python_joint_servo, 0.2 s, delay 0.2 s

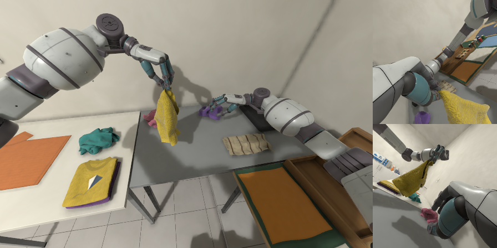R joints 70 52 -39 76 138 -69 -81, 772 -292 975, 14 65 -74, 15 73 67, 36, tips 22 30 153, 30 86 155, 6 87 155. L joints 109 32 -66 84 131 -79 -60, 707 -17 1191, -10 -33 -94, 35 87 -35, 0, tips 21 -49 153, 32 -65 156, 7 -55 151. Torso joints 452. Base. Head -10 42. Camera 212 -14 1416, 73 -13 -67, -17 -98 0
right.servo_j([1.215, 0.909, -0.676, 1.327, 2.412, -1.201, -1.419])
right.gripper.move(0.036)
right.move_thumb(0.022, 0.030, 0.153)
right.move_index(0.030, 0.086, 0.155)
right.move_middle(0.006, 0.087, 0.155)
left.servo_j([1.900, 0.566, -1.149, 1.466, 2.280, -1.373, -1.043])
left.gripper.move(0.000)
left.move_thumb(0.021, -0.049, 0.153)
left.move_index(0.032, -0.065, 0.156)
left.move_middle(0.007, -0.055, 0.151)
torso.move(0.452)
base.move(0.000, 0.000, 0.000)
head.move(-0.175, 0.734)

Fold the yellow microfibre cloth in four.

right.servo_j([1.236, 0.889, -0.682, 1.297, 2.406, -1.235, -1.426])
right.move_index(0.030, 0.086, 0.154)
right.move_middle(0.006, 0.086, 0.155)
left.servo_j([1.919, 0.489, -1.147, 1.365, 2.312, -1.574, -1.163])
left.move_thumb(0.026, -0.083, 0.138)
left.move_index(0.028, -0.039, 0.143)
left.move_middle(0.007, -0.049, 0.149)
head.move(-0.176, 0.735)
